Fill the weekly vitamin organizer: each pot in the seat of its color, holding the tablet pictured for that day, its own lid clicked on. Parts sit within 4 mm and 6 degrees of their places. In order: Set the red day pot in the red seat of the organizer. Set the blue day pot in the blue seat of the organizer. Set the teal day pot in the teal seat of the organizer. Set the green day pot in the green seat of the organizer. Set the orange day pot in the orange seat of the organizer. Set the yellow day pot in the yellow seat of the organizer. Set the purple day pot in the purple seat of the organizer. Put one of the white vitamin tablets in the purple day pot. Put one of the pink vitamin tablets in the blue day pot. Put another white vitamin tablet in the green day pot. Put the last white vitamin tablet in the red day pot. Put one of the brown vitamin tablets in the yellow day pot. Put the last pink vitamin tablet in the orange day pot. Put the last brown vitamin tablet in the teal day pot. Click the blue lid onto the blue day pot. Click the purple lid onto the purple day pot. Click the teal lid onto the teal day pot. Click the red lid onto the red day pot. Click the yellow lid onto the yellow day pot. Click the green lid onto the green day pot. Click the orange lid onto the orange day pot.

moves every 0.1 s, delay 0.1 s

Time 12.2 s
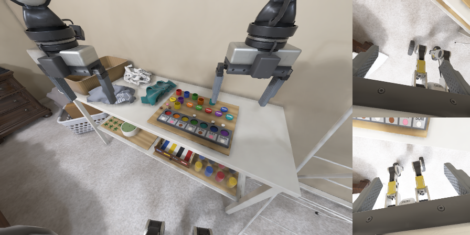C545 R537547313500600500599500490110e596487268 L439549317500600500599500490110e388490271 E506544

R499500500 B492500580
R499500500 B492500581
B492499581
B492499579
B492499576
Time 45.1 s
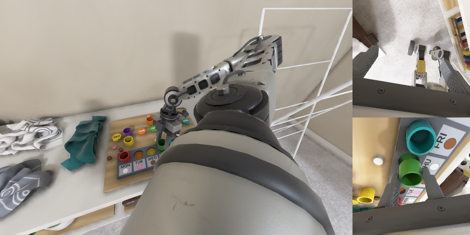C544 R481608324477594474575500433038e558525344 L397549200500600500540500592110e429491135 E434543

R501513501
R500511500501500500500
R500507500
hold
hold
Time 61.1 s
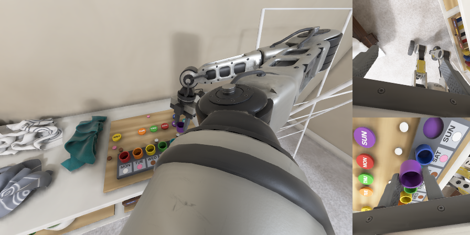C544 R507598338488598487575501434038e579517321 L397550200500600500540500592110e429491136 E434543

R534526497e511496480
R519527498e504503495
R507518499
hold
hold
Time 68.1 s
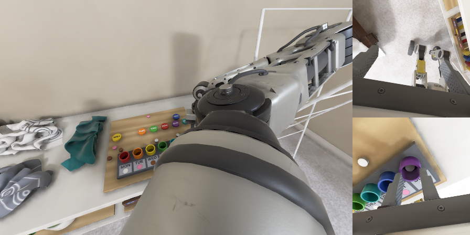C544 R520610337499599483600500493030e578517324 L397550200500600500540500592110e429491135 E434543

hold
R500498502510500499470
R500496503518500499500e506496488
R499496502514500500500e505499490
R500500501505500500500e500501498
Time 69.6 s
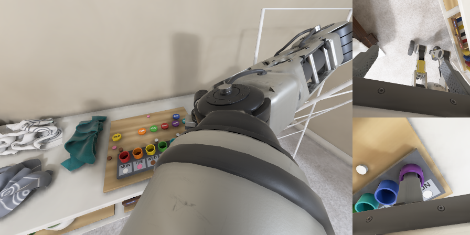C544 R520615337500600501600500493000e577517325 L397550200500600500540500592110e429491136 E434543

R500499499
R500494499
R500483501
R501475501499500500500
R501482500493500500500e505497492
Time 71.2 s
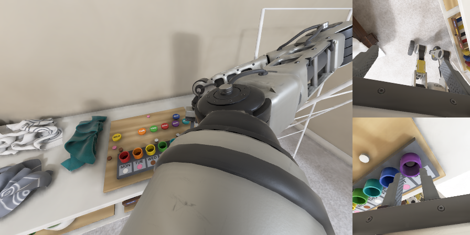C544 R518607338498597476600500493030e575518327 L397550200500600500540500592110e429491136 E434543

R461498526
R457499529e469520534
R456501529
R457502528500500500500
R457503528
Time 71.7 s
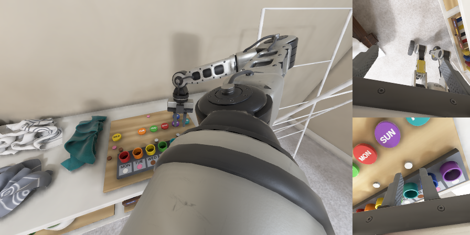C544 R496606352498597476600500492030e558527344 L397549200500600500540500592110e429491135 E434543

R457503529500500500500
R457504529
R457505528500500500500
R458506528
R458506529
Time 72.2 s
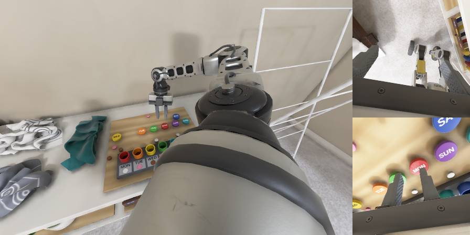C544 R473608367499597474600499492030e535535354 L397549200500600500540500592110e429491135 E434543

R459508528500500501500e452510507
R465510523
R475510518
R488507510
R496502504
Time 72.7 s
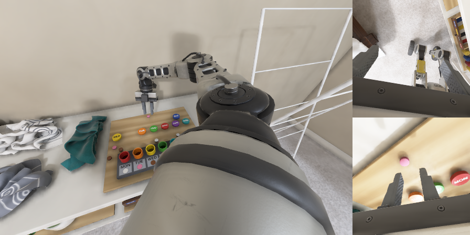C544 R455612378498596474600500493030e515540356 L397549200500600500540500592110e429491135 E434543

R500500501
hold
R501502500
R501510500
R500518500
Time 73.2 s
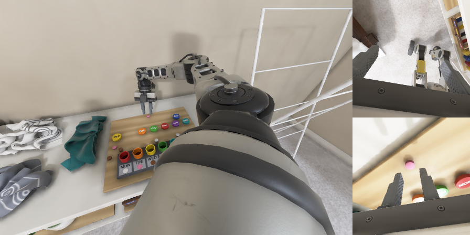C544 R455614379498597474600500493030e515541356 L397549200500600500540500592110e429491136 E434543

R500516501
R500508500
R500502500
hold
R500500500500500499484
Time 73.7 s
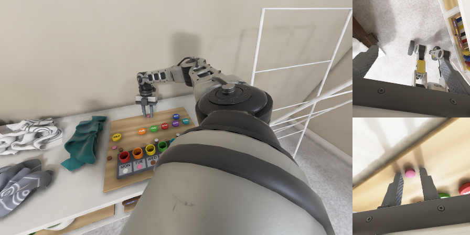C544 R455618379498597474600500493030e513542355 L397549200500600500540500592110e429491135 E434543

R500500500
R500500500500500500500
hold
R501499499500500500496
R508493492
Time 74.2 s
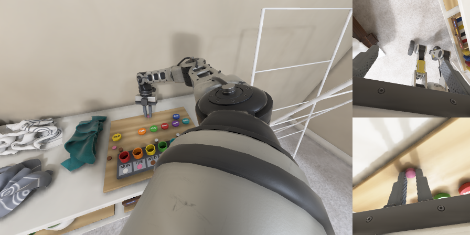C544 R455618379499597474600500493017e513542355 L397549200500600500540500592110e429491135 E434543

R518487484
R529484474
R536484467
R540486463
R541487463
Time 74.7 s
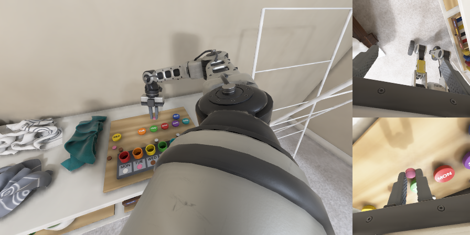C544 R473610363498597475600500493017e535535354 L397549200500600500540500592110e429491135 E434543

R541489462
R541490462
R541492462
R541493462e541484475
R542496462e539485472
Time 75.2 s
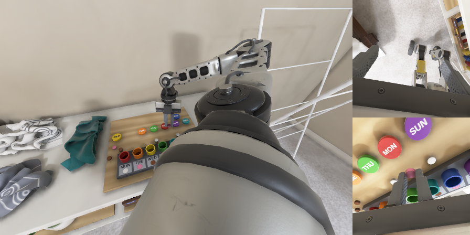C544 R492606345498597475600500493017e559526344 L397549200500600500540500592110e429491136 E434543

R540499464
R533506470
R523511478
R512509489
hold
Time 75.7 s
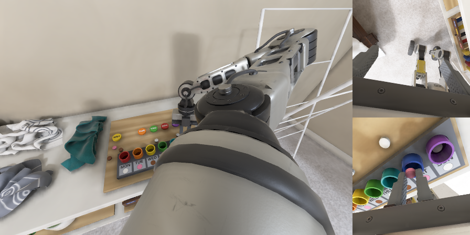C544 R507609332498597474600500492017e570520334 L397550200500600500540500592110e429491135 E434543

hold
hold
R500501500
R500503501500500500513
hold
hold
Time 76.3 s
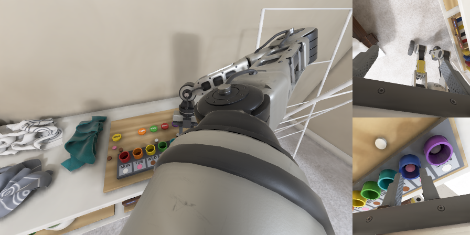C544 R507610332499597474600500493030e569520334 L397550200500600500540500592110e429491135 E434543

hold
hold
hold
hold
hold
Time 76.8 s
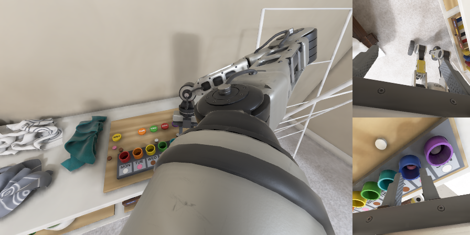C544 R507610332499597474600499493030e569520334 L397550200500600500540500592110e429491135 E434543

hold
hold
R500500501501508500494
R499500502503518500500
R499500504504526499500e508498491
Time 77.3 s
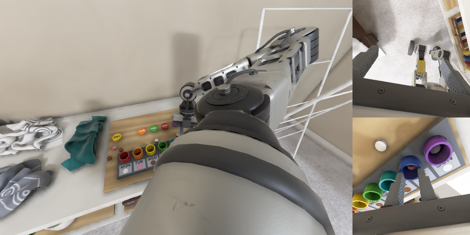C544 R507610332496597477598500480024e571520333 L397550200500600500540500592110e429491135 E434543

R500499505505531498500e510499489
R500499506505534498500
R500499506505535497500
R500500505504535496500
R500500505504534496500
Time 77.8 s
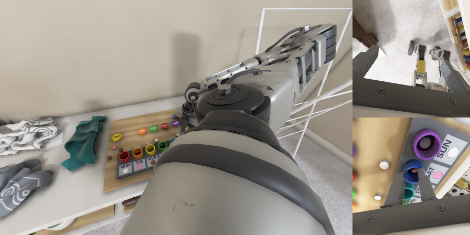C544 R507609335490599490569500428024e574518329 L397550200500600500540500592110e429491135 E434543

R501500505504534495500e501504500
R502499505503535495500
R502499505502535495500
R502499504501534495500
R501500503500529495500
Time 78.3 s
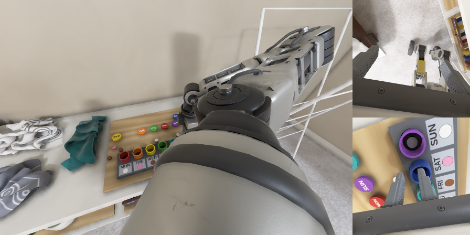C544 R508609338496600500514500401024e573519330 L397549200500600500540500592110e429491135 E434543

R501500503500522496500
R501500502500513498500e498505502
R500501501
R500506500
R500511500
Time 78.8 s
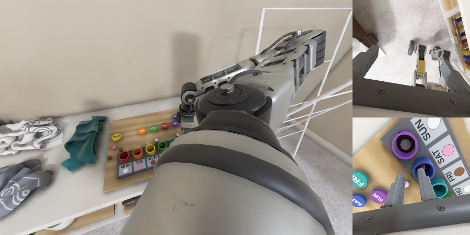C544 R508610339500600500492500400024e572521332 L397549200500600500540500592110e429491136 E434543

R500511500
R500507500
hold
R500500499
R499500497
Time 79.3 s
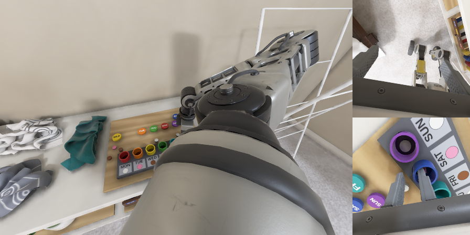C544 R508613339500600500492500400024e571522333 L397549200500600500540500592110e429491135 E434543

R499501494
R498501492
R498501493
R499501496
hold
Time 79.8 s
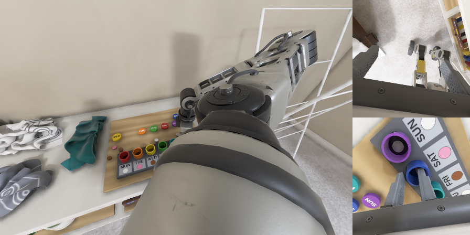C544 R508613336500600500492500400024e570522334 L397549200500600500540500592110e429491135 E434543

R500498501
R500494502
R500490502
R500489499500500502506
R498491494501500513500e523494472
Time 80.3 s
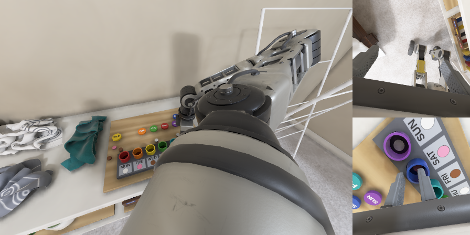C544 R507609336497600500493500400030e572521332 L397549200500600500540500592110e429491135 E434543

R497493490502500523500e533491454
R497495492502500519500
hold
hold
hold
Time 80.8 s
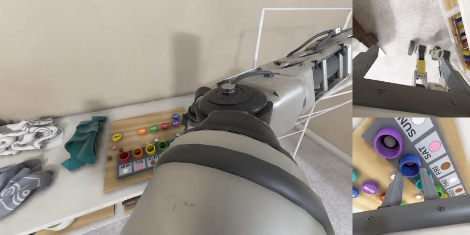C544 R507608333476597502493500400030e581518319 L397550200500600500540500592110e429491135 E434543

hold
hold
R500500500
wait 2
R503503499499500487470
R505504498498500476500
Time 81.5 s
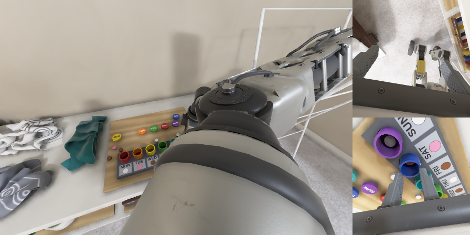C544 R507608333483598501492500400012e579519323 L397550200500600500540500592110e429491136 E434543

R502503500499500481500
R501503500500500492500
R502511500
R501520500
R500518500499500500500
